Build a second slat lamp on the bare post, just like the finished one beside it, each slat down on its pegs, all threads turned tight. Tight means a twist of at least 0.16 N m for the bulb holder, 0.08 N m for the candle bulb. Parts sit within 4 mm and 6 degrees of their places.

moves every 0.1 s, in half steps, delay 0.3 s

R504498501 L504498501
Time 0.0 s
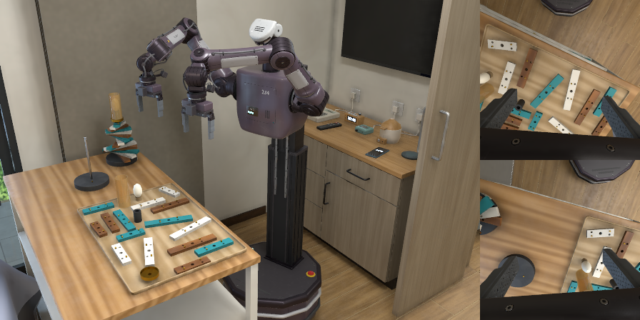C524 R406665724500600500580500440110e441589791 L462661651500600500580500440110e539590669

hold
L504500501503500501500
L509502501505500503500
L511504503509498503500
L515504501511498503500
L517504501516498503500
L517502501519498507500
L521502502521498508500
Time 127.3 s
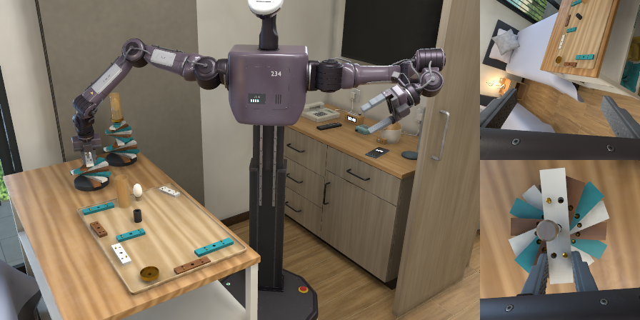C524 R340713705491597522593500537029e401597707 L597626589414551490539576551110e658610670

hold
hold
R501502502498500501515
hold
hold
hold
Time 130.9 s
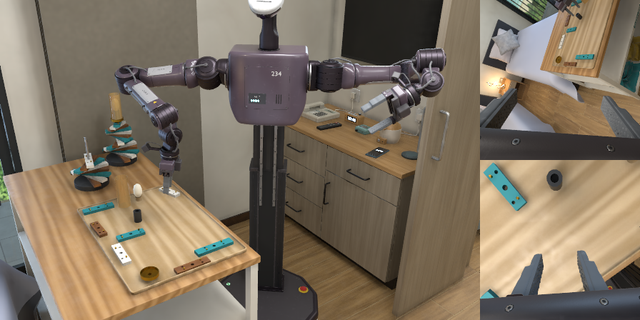C524 R435708631489599500502500600044e396617685 L598627589414551490539576551110e658610671

R581526445501470496500e539516397
R581530443501472496500e545504398
R581530443499474496500e554496399
R581532445499474498500e561488401
R577534446501474497500e570490409
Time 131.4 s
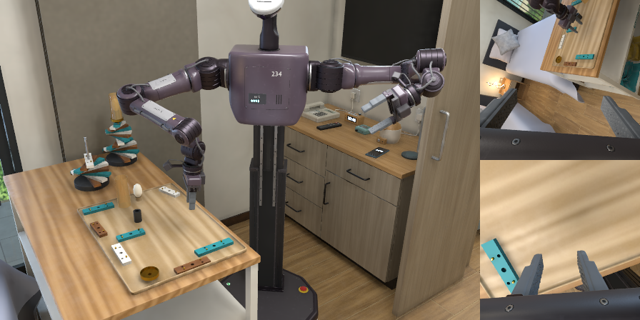C524 R458716614492600498472500596044e403628656 L598627589414551490539576551110e658610671

R572534448501478497500e567506428
R563536455499482496500e561520449
R550538465499484496500
R533534477499490498500
R517528488
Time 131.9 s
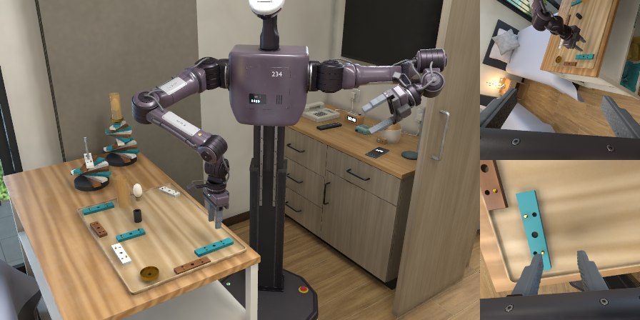C524 R480726598494600498451499587044e421627631 L598627589414550490539576552110e658610671

R507520496
R501510502
hold
hold
hold
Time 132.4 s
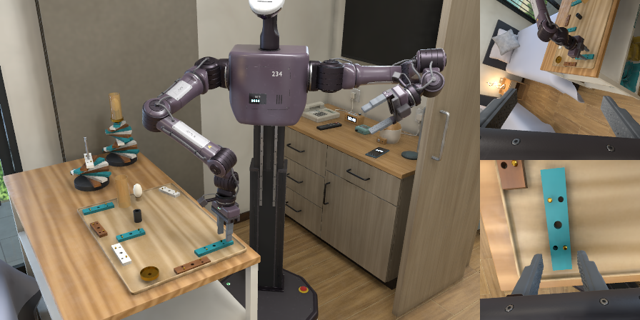C524 R486734593495600497446500584044e430632625 L598627589414550490539576551110e658610671

hold
R498498501500498500500
R496498501
hold
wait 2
R498514501
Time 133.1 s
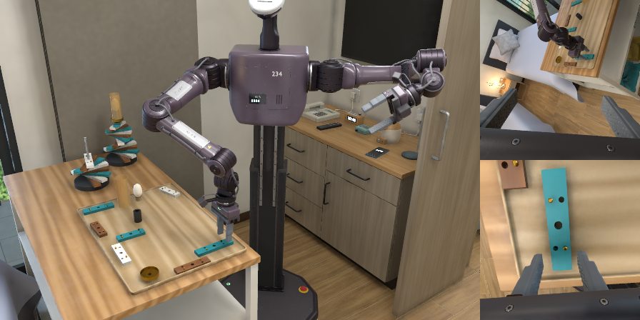C524 R486734593495600497445500583044e430632625 L598627589414550490539576551110e658610671

R496530501
R497534503
R499528503
R499514503
hold
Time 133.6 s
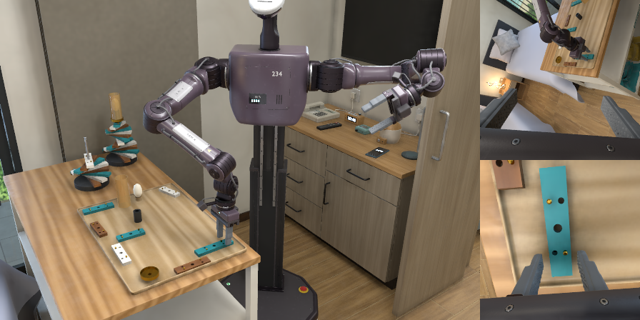C524 R486739593495600497445500584044e431635625 L598627589414550490539576551110e658610671

R499500503
hold
hold
R499498503
R499498503500500500460
R499498503500500500460
R499498503500500500460
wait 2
R498500501499500498470
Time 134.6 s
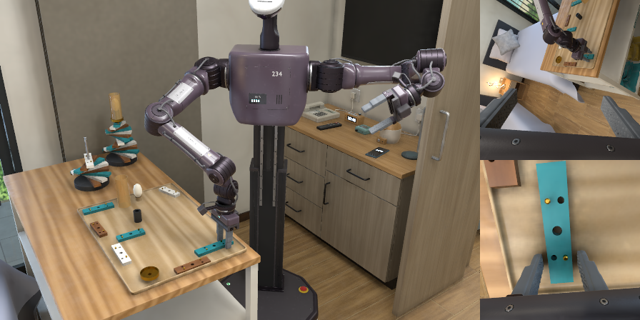C524 R486741593495600497445500584044e432636625 L598627589414550490539576551110e658610671

hold
R499500503500500500500
R499492503
R499476503
R494462508500502500500
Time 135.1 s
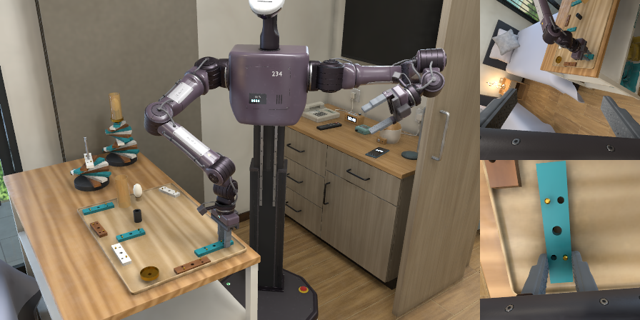C524 R486741593496600497445500584029e431636626 L598627589414550490539576551110e658610671

R486456517500504500500
R476452531500508500500
R459454551500512500500
R445456566500514500500
R439460572500516500500e438474555
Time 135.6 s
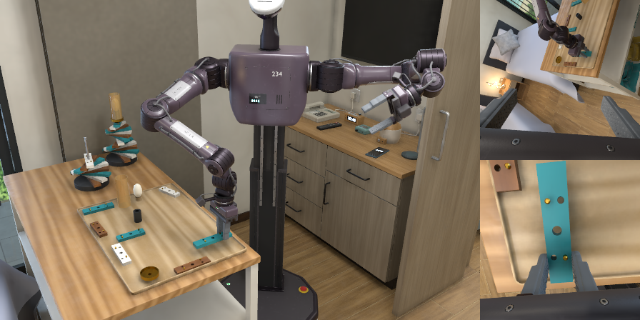C524 R484732595496600497447500585029e428633627 L598627589414550490539576552110e658610671

R436464577500518500500e438470564
R436464577500518500500
R434466576500518500500
R432470576502520499500
R431470574502522499500
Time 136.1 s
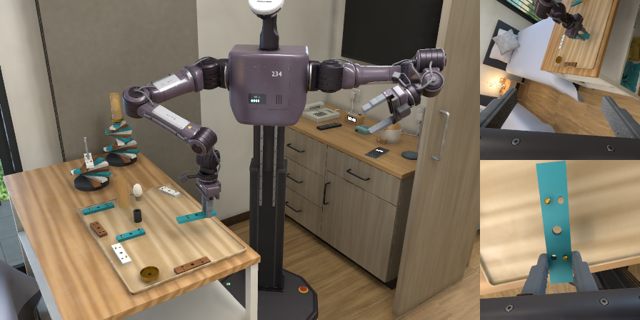C524 R469721614495600497460501592029e411625641 L598626589414550490539576551110e658610671

R429470575501522502500
R429470575501522502500
R429470573500524500500
R426470572500524500500
R426470570500524500500
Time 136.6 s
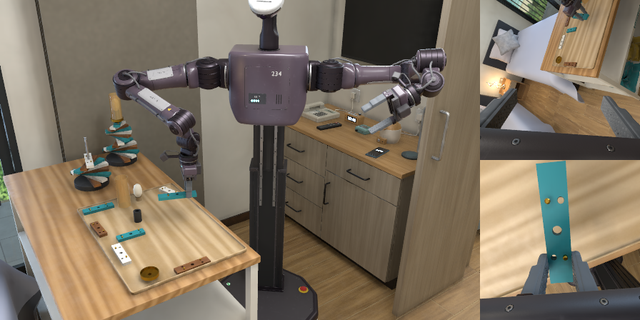C524 R450712634495600499480500598029e397618670 L598627589414550490539576551110e658610671

R423472568500524500500e537474644
R423472568500524500500
R423470568502526499500e557466608
R422470567503526501500e559460586
R421472563501524502500e559456574
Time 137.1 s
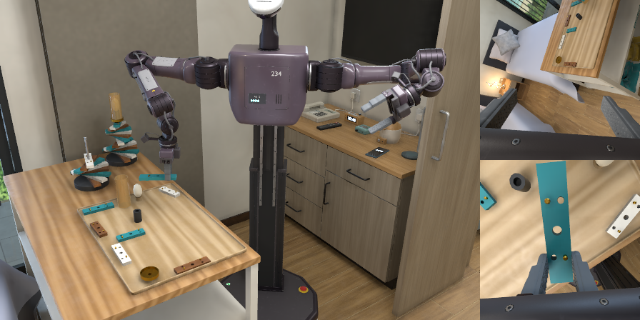C524 R428703655495600499505501600029e404608719 L598627589414550490539576551110e658610671

R419470563500524500500e558454557
R417470562500524500500
R419472561501524502500
R418472559501524502500e534468523
R418472558500522500500e523464507
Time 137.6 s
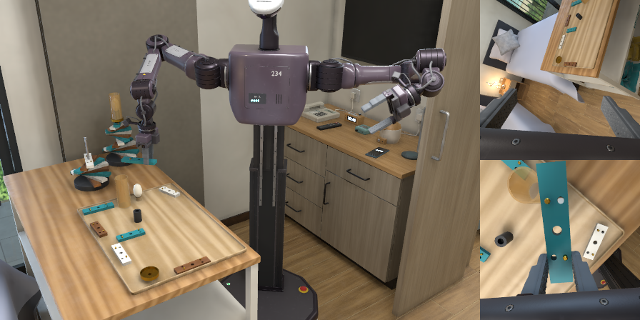C524 R408696671495600501526500596029e417598736 L598627589414551490539576552110e658610670

R416472558500522500500
R415472556501522502500
R414472554501520502500
R414474554500520500500
R412476553500520500500
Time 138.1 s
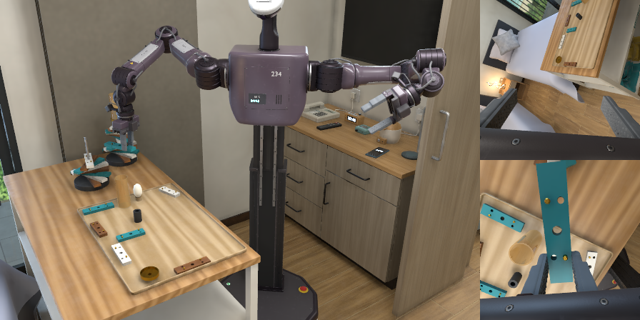C524 R385688687496600502547500588029e426590741 L598627589414550490539576551110e658610670

R411478549500518500500e474502479
R411480545501518502500
R414486540501516502500e464490459
R424496532501512502500e462486451
R440510521501510502500e464504459
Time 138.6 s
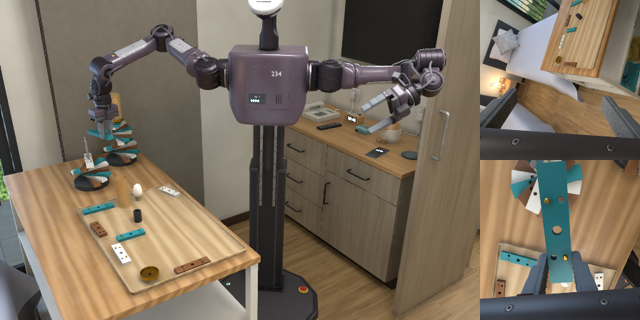C524 R360681701496600503563500578029e423588737 L598626589414550490539576551110e658610670

R460518513501506502500
R479522507
R493518504
hold
hold
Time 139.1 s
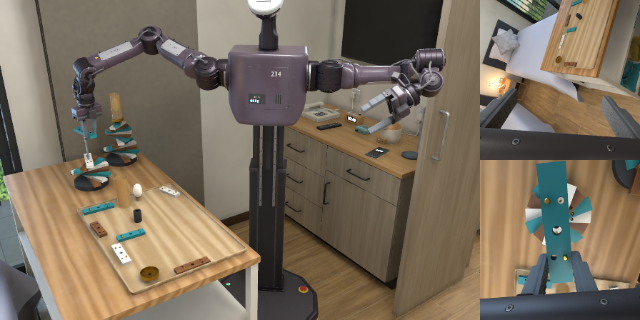C524 R343683707496600504570500572029e413588727 L597627589414551490539576552110e658610670

hold
hold
hold
hold
R505500503
hold
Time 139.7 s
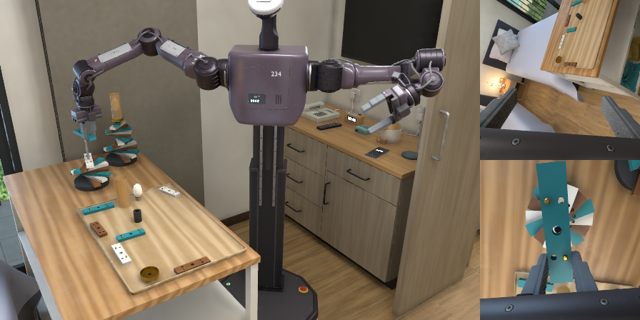C524 R343685707496600504570500572029e412589726 L597626589414551490539576551110e658610670

hold
hold
R501498502500502500500
R502500499
R502504499
R503506501
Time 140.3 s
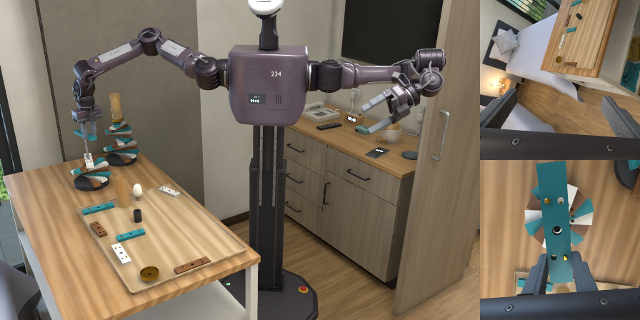C524 R343685707496600504570500571029e412589726 L597626589414551490539576551110e658610670

R501508502503500501500
R501510502506500500500
R503508501
hold
hold
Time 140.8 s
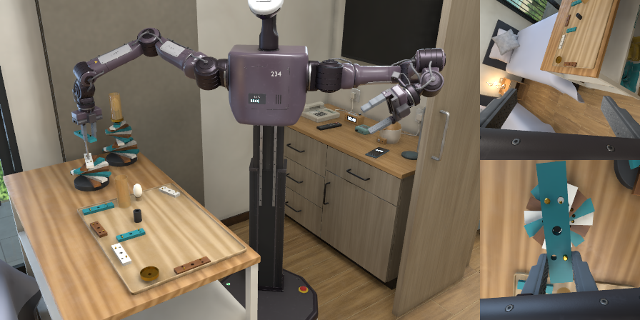C524 R343687707496600505570499571029e412590726 L597626589414551490539576551110e658610670

hold
hold
hold
R501502502503500501500
R500508500506500500500
R502512499
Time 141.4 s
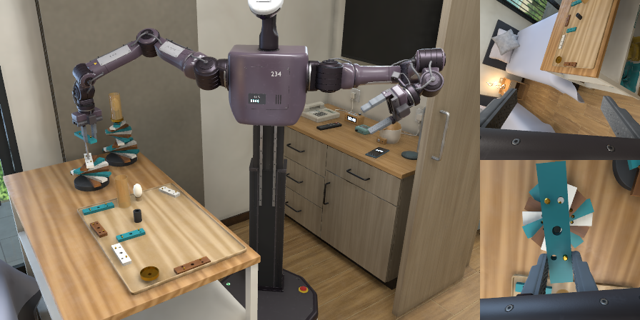C524 R343688707496600507570498571029e411590725 L597626589414551490539576551110e658610670

R503514501
R503516503494498500500
R501516504487498500500
R501524504
R503536501
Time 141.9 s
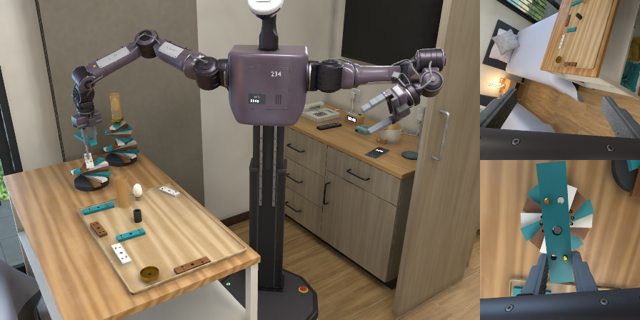C524 R343690707496599510570496571029e410591723 L597627589414551490539576551110e658610670

R502546499
R501550502
R501548502
R501540502
R501530502
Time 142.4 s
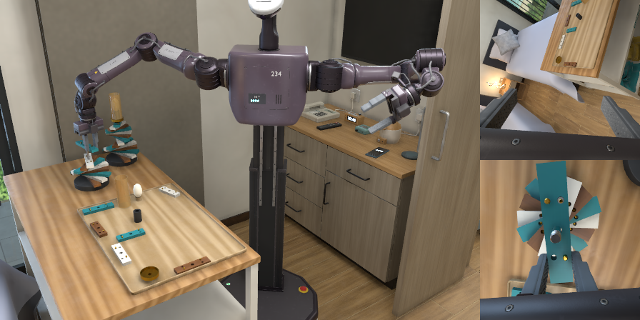C524 R343701707497600504570499572029e408596723 L597626589414551490539576551110e658610670

R501522504
R503516501
R503510501
R503506501
hold
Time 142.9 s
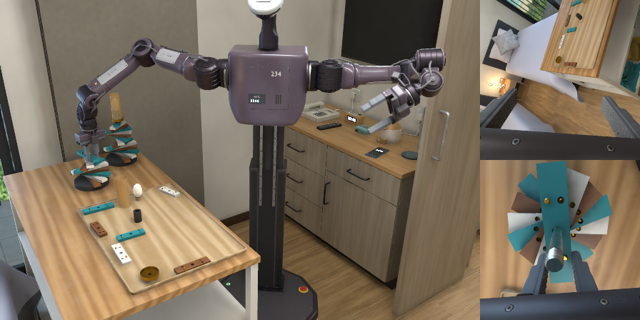C524 R343710707496600504570500572029e406599721 L597626589414551490539576551110e658610670

R501500502
hold
R501500502498500501511
hold
hold
hold
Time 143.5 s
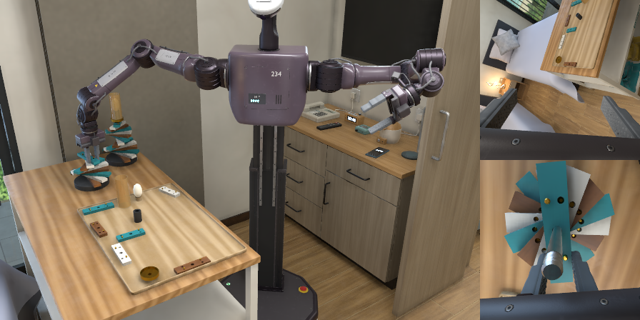C524 R343712707496600504570500571029e406600721 L597627589414551490539576551110e658610670

hold
hold
R503496501
R508484498e505498509
R516472491e512490517
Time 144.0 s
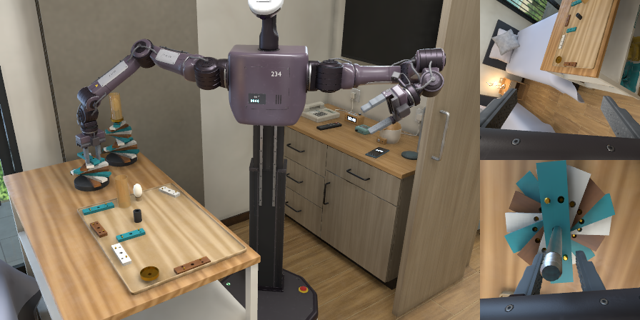C524 R343712707496600504570500572040e406600721 L597627589414551490539576551110e658610670

R530462482500498500500e517480522
R543458472500494500500e520476523
R561464460500490500500e526476529
R576470449500486500500e528478529
R585476444499482498500e524482524
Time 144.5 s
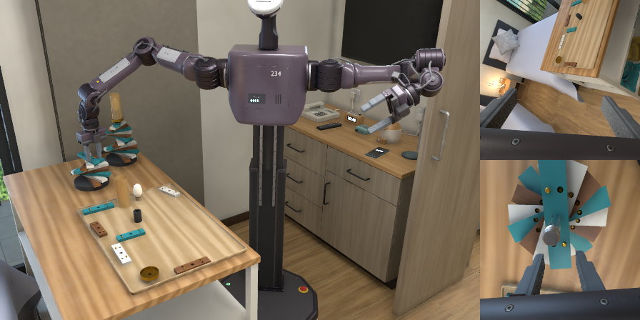C524 R346707704496600504569500572040e409598725 L597626589414551490539576551110e658610670

R587482443499480498500e521486521
R586488441500480500500e515490514
R586492439500480500500e506496506
R585496437499480498500e497500497
R584498434499478498500e491502492
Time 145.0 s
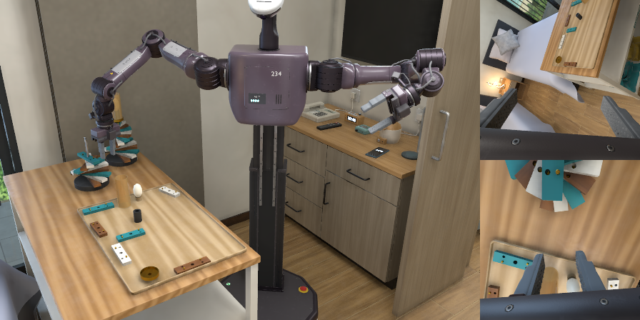C524 R367699690495600503558500581040e416592732 L598626589414551490539576551110e658610670

R582502434499476498500e482510483
R579506433499476498500e473516475
R578508429498476501500
R576512430500476500500
R574514428499476498500
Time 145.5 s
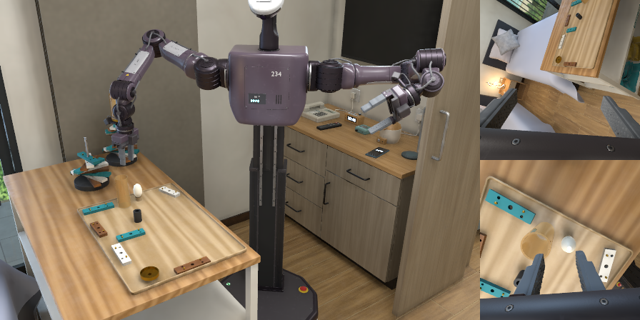C524 R390698672495600503540500592040e415592730 L598627589414551490539576551110e658610670

R571518427499476498500
R570520423500476500500
R568522424500474500500
R566524423498474501500
R566524423498476501500
